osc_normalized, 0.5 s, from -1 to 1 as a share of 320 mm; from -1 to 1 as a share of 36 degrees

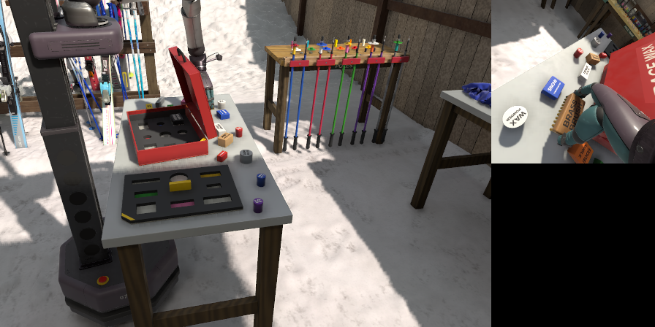R 503 172 849, 0 12 -99, 2 -99 -12, 85, tips 15 -3 125, 23 98 126, 7 96 125, -10 41 57, -21 40 52. Base. Camera 66 -1332 1471, 33 78 -52, 93 -38 3

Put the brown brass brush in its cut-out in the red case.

[-0.014, 0.062, 0.025, -0.001, 0.004, 0.537, -0.46, 0.000, 0.000, 0.000, 0.000, 0.000, 0.000, 0.000, 0.000, 0.000, 0.000, 0.000, 0.000, -0.002, 0.005, -0.005, 0.000, 0.000, 0.000]
